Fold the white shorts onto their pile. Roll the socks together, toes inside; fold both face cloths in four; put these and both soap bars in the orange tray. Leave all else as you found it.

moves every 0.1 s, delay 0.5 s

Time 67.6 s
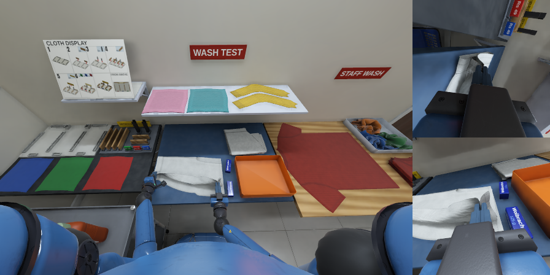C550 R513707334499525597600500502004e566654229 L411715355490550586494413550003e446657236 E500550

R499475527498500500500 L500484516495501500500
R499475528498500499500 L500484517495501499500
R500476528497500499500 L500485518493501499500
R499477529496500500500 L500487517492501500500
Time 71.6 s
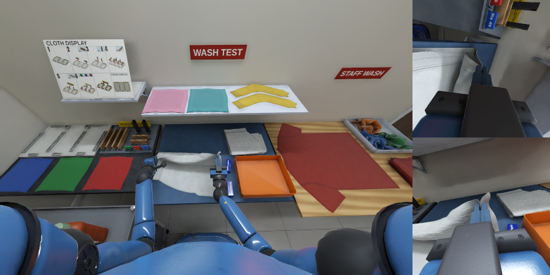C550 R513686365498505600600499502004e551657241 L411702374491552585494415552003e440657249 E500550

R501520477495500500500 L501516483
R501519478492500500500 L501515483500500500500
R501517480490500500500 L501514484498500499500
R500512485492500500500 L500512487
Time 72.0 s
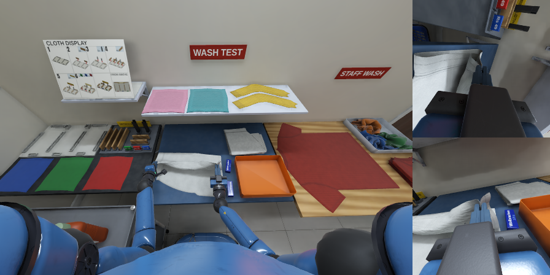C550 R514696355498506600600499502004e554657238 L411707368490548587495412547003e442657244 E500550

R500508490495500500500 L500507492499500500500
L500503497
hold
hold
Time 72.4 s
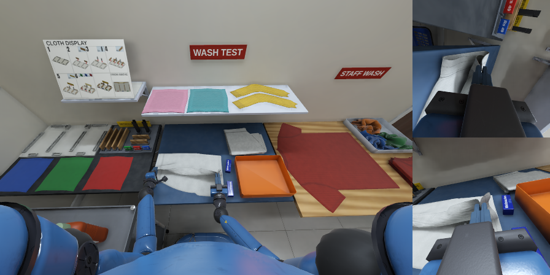C550 R514706345499514599600500501004e558656234 L412714361489545588495411545003e444657240 E500550

hold
hold
hold
hold
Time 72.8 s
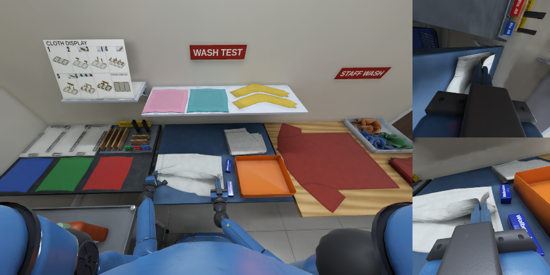C550 R514710341499522598600500501004e560656232 L411718357489547587494412547003e445657238 E500550

hold
hold
hold
hold
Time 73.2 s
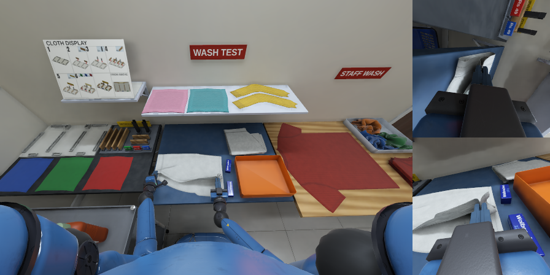C550 R514710341499522598600500501004e560656232 L411718357489547587494412547003e445657238 E500550

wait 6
R500500498 L500500498
R500500497 L500501496
R500501495 L500502493
R500501493499499500500 L499502491
R500501492 L499503491
R499500493 L500503491501500500500
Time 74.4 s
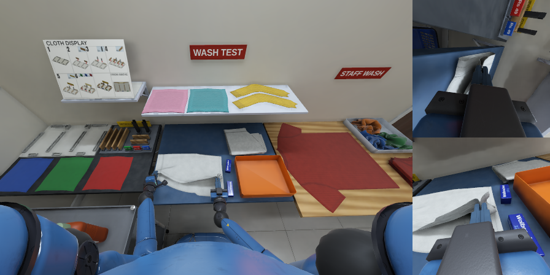C550 R514710341499522598600500501004e560656232 L412718357489547587494412547003e445657238 E500550

R499500495 L500502493
R500500497 L500502495
R500500498
L500500499
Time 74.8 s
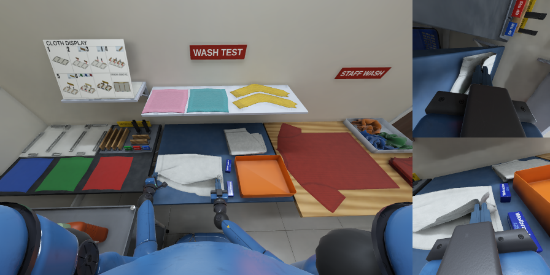C550 R514710339498523597600500502004e562656231 L411719354489548587494412547003e445657236 E500550

hold
hold
hold
hold
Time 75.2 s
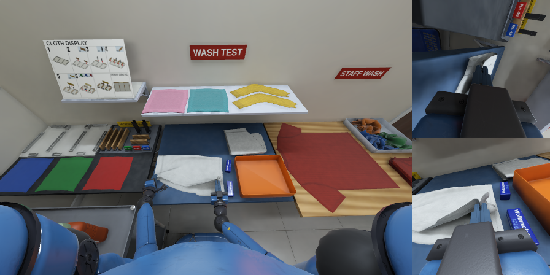C550 R514710336498523597600500502004e563655231 L411720351489547588494412547003e446657235 E500550

L499499500
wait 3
L500500499500500500521
hold
hold
L500499500
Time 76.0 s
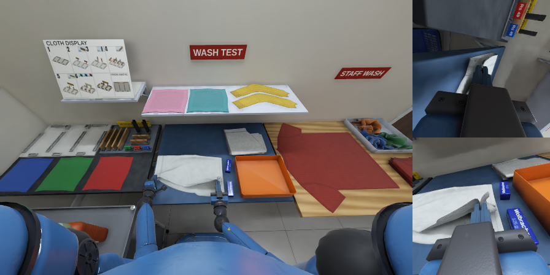C550 R514710336498523597600500502004e563655231 L411720351489547588494412547003e447657235 E500550

hold
hold
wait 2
L500496493499500500500
L501492485497501500500
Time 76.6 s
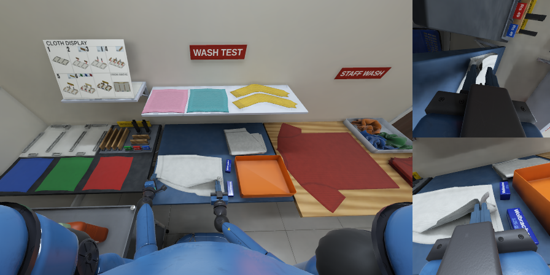C550 R514710336498523597600500502004e563655231 L411720351489547588494412547024e447657234 E500550

L504487482494501499500
L506483484491501499500
L509481490487502499500
L511481496484502498500
L513481500483502498500
L516480503483502499500
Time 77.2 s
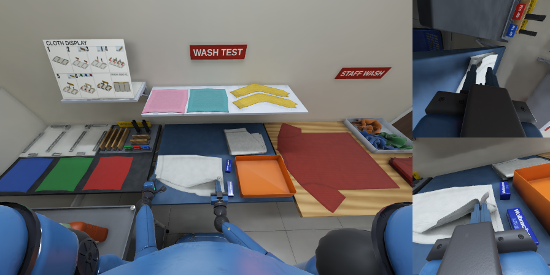C550 R514710336498523597600500502004e563655230 L411719348490549587495413549024e448656231 E500550

L519478506483502499500
L521478508483502498500
L518482508487502498500
L514487508491502499500
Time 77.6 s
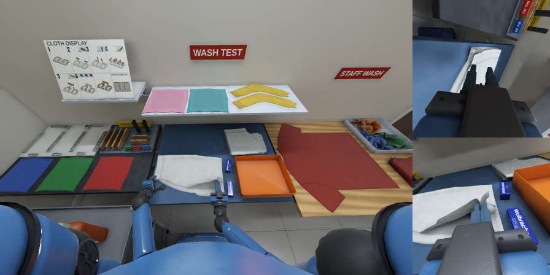C550 R514710336498523597600500502004e563655231 L415710343493565576494424564024e450655227 E500550

L508494505
hold
hold
L500499500500500500500
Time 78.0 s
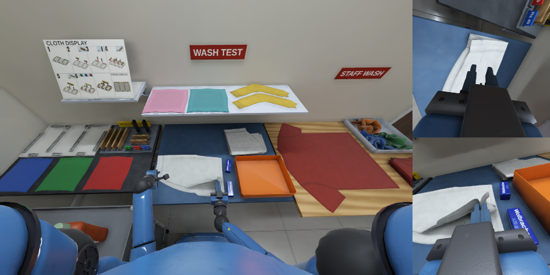C550 R514710336498523597600500502004e563655231 L423701345496582557495443582024e445657234 E500550

hold
hold
R500500497501500500500
R500501493502500500500
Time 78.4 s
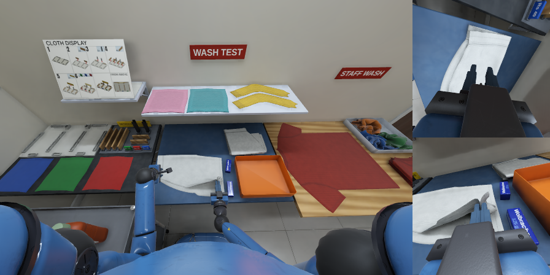C550 R514710336498523597600500502004e563655230 L427698347497587550496450586024e443657239 E500550

R500503489503500500500
R501505487504500500500
R501508488503500500500
R500510491
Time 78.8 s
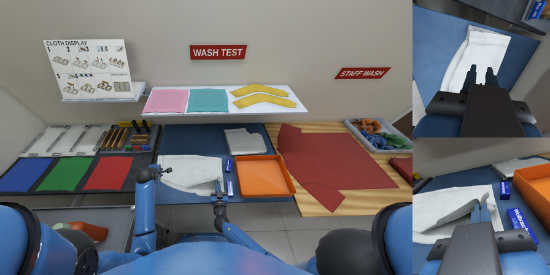C550 R514710336498523597600500502004e563655231 L427697347497587550496450586024e443657240 E500550

R499510494
R500508496500501500529
hold
hold
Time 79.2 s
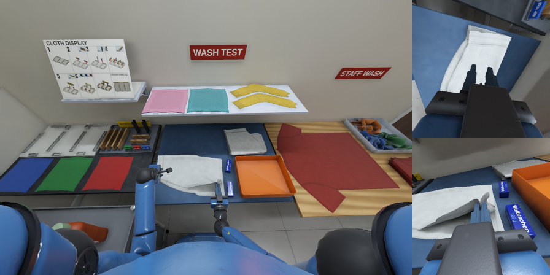C550 R514712332498519598600500502004e565655231 L427698347497587550496450586024e443657240 E500550

hold
hold
R500500500
hold
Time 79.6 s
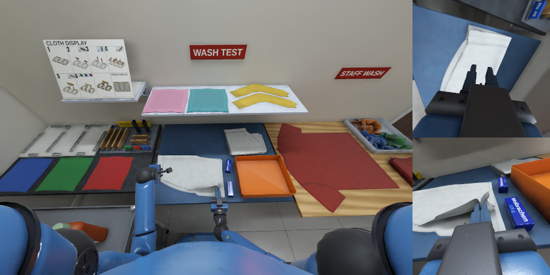C550 R514716329499517598600500501004e564655233 L427698347497587550496450586024e443657240 E500550

hold
R500499492
R499498484500499500505
R499495480
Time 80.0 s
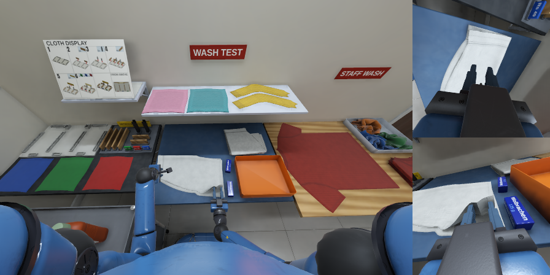C550 R514716329499517598600500501033e564655233 L427698347497587550496450586024e443657240 E500550

R500494484
R500497492
hold
hold
hold
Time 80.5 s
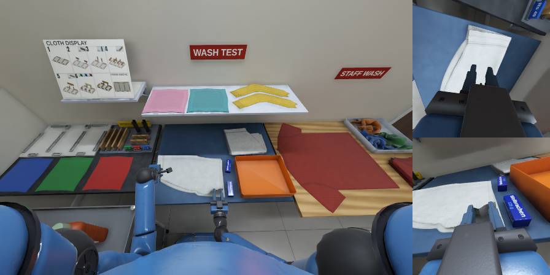C550 R514716325498518598600500502033e566655233 L427698347497587550496450586024e443657240 E500550

hold
R500499500500500500505
R500496500499500500500 L501500498499503501500
R500491500496500500500 L502500497499506503503
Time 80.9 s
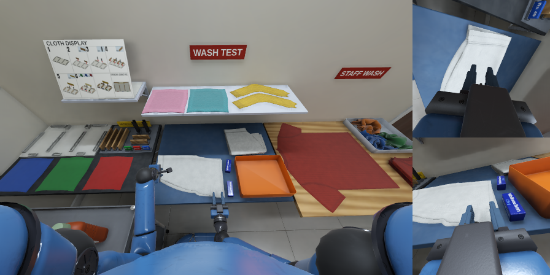C550 R513714321498518598600500502038e570654233 L427697347497587550496450586024e443657240 E500550

R500485501494500500500 L503500496499509505500
R500482501493501499500 L505500494499512506505
R499481502491501500500 L506499492499513507500
R498482503490501500500 L508499492499514508500
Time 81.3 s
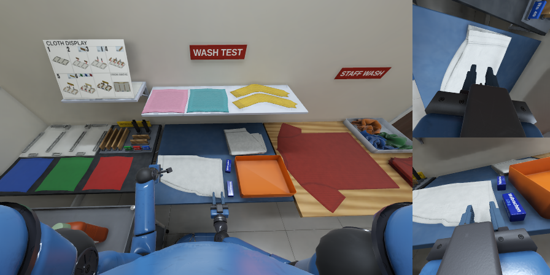C550 R513714321498518598600500502038e570654233 L427698347498587550497450587024e443657240 E500550

R497484504491501500500 L509500491498515508500
R497487505491500500500 L509500491498515507504
R496490506490500500500 L510500491499514507500
R495493507490501500500 L511501490499514508500
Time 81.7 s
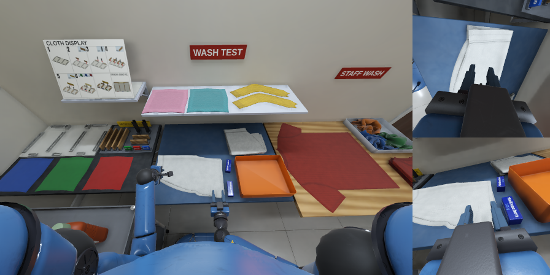C550 R513707321499528596600500501043e574653230 L429698345498587549514452586029e443657238 E500550

R493495510490501500500 L513501489498515507500
R490497513489500500503 L514501488498515507505
R486498517489500500500 L516502487498515507500
R483499520489501500500 L517502487498515506500
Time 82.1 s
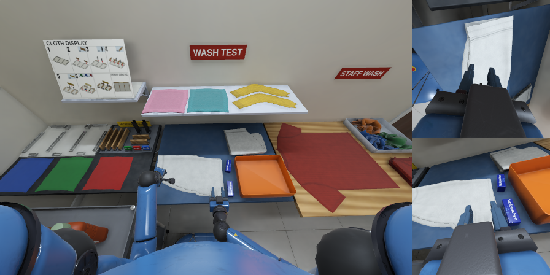C550 R512701323500542591600500500043e575652227 L432697341499588547539457581033e443657235 E500550

R480500523488501500500 L519503486498515506500
R478500524488500500500 L520503486498515507504
R478500524488500500500 L520503486499515507500
R479501524489501500500 L520504485499515506500
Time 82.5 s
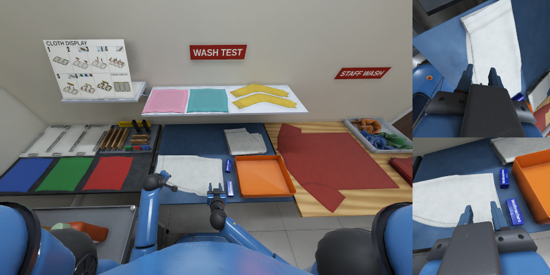C550 R508699328500556583600500499043e569654228 L438698336499589545561465571038e443656230 E500550

R479502523490501500500 L520505486498515506500
R479503521490500500503 L521506486498515506505
R479505521490500500500 L521507486498515506500
R478508522490500500505 L521508486498516506500
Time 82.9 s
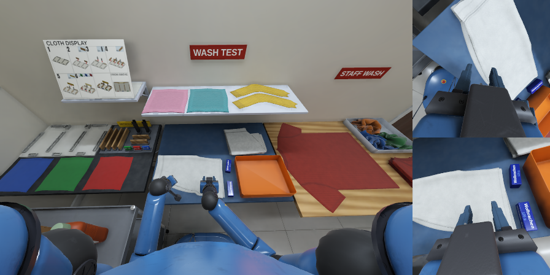C550 R499699339501570571600500499046e556657238 L447699329500590543579474555042e440655225 E500550

R477511523490500500500 L521510485499516506500
R478512523490500500500 L522512485499515506504
R478512521491500500500 L521512486498514506500
R479512519492500501500 L520511488498513505500
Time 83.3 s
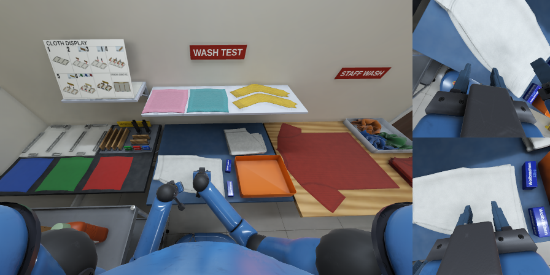C550 R490701349501581559600500498046e543657252 L456702323500591541592484535047e436654222 E500550

R484511515494500501500 L516508490499510504500
R489508511495500500500 L512506493499507503500
R494503505 L506504496499504501500
R498500501
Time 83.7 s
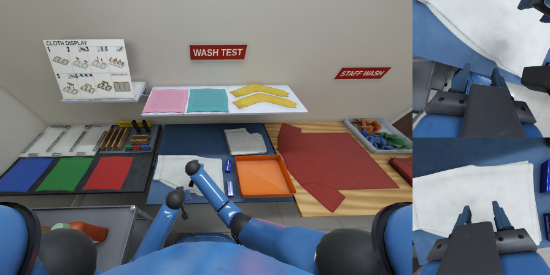C550 R481705358502588548600499498051e530652268 L465706317501592539599493515051e431653221 E500550

L500499499
hold
hold
B505502500
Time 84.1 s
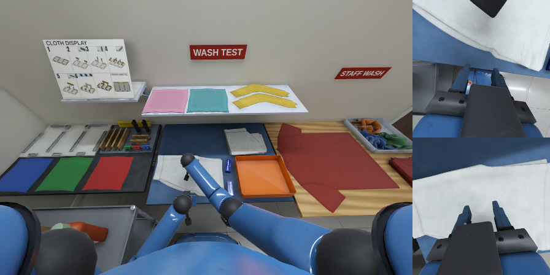C550 R473710366501593538600499498051e522645280 L472710312500593537600500499051e428654223 E500550

B513505500
B522508500
B528510500
B531511500
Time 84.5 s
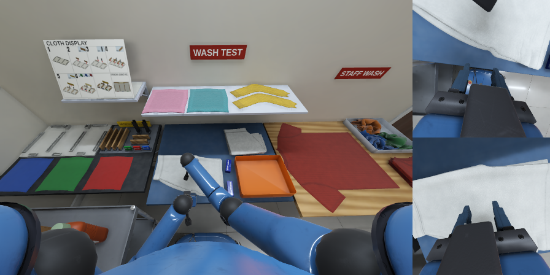C550 R473710366501593538600500498051e521644281 L472710312501593537600500498051e428654224 E500550

B531511499
B528510499
B522508500
B514505500
